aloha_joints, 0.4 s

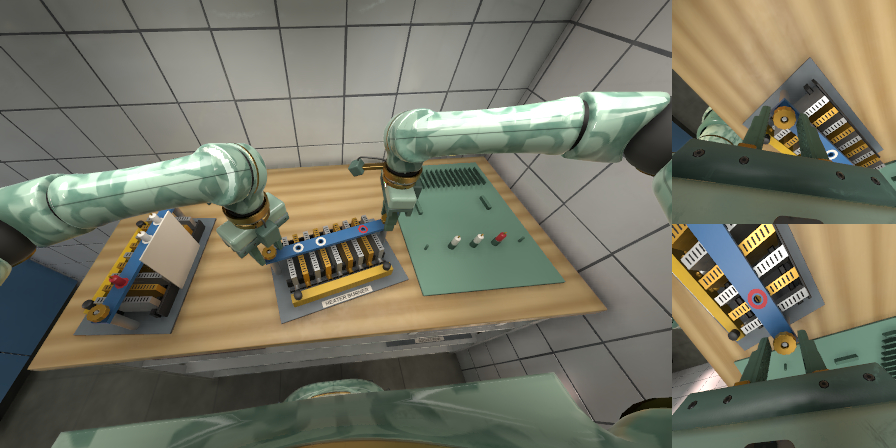R joints 104 37 -107 106 118 -90 10, 469 -159 107, -1 1 -100, 100 -10 -1, 37. L joints 84 34 -84 118 117 -114 -14, 404 110 109, 0 -1 -100, 72 -70 1, 37. Torso joints 309. Base. Camera 152 -7 517, 61 -6 -79, -10 -100 0
[1.472, 0.597, -1.466, 2.060, 2.035, -1.994, -0.237, 0.34, 1.814, 0.649, -1.863, 1.845, 2.058, -1.577, 0.173, 0.34, 0.309, 0.000, 0.000, 0.000]

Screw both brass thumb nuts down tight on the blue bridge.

[1.568, 0.599, -1.575, 2.055, 2.024, -1.876, 0.544, 0.00, 1.719, 0.661, -1.742, 1.839, 2.051, -1.691, -0.603, 0.00, 0.309, 0.000, 0.000, 0.000]
